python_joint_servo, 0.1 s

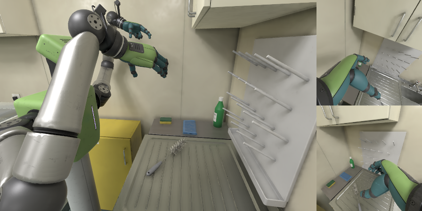R joints 94 32 -35 108 -91 86 -109, 430 -25 532, -10 67 -73, 93 32 17, 74, tips 15 5 126, 21 93 126, 4 95 125, -12 95 122, -28 96 107. L joints 49 117 22 98 120 -92 79, 252 404 659, 54 -57 -62, -74 -67 -3, 96, tips 15 12 123, 23 -106 124, 6 -106 125, -10 -40 66, -22 -39 60. Camera 598 -526 615, -24 90 -36, 97 25 -2
right.servo_j([1.646, 0.556, -0.612, 1.888, -1.586, 1.505, -1.906])
right.gripper.move(0.074)
right.move_thumb(0.015, 0.005, 0.126)
right.move_index(0.021, 0.093, 0.126)
right.move_middle(0.004, 0.095, 0.125)
right.move_ring(-0.012, 0.095, 0.122)
right.move_little(-0.028, 0.096, 0.107)
left.servo_j([0.849, 2.050, 0.388, 1.710, 2.099, -1.613, 1.377])
left.gripper.move(0.096)
left.move_thumb(0.015, 0.012, 0.123)
left.move_index(0.023, -0.106, 0.124)
left.move_middle(0.006, -0.106, 0.125)
left.move_ring(-0.010, -0.040, 0.066)
left.move_little(-0.022, -0.039, 0.060)

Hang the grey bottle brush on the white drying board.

right.servo_j([1.641, 0.514, -0.726, 1.952, -1.707, 1.515, -1.761])
right.gripper.move(0.069)
right.move_thumb(0.016, 0.010, 0.125)
right.move_index(0.021, 0.089, 0.126)
right.move_middle(0.004, 0.091, 0.125)
right.move_little(-0.028, 0.095, 0.107)
left.move_middle(0.005, -0.106, 0.125)
left.move_little(-0.021, -0.039, 0.060)
